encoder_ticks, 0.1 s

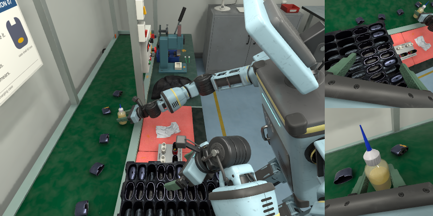R joints 79 30 -74 53 -12 -27 -90, 778 -331 59, 92 -11 -37, -12 -99 -1, 46. L joints 88 52 -43 133 72 -93 -141, 458 190 318, 50 -29 -82, -50 -87 0, 110. Torso joints 437. Base. Camera 482 557 864, 5 -77 -64, -100 -5 -2
2949,2387,1205,2647,1911,1736,1029,46,3045,2639,1557,3563,2865,988,446,110,437,0,0,2048

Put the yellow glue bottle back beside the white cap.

2936,2365,1218,2603,1870,1759,1055,45,3045,2639,1557,3563,2866,988,446,110,437,0,0,2048
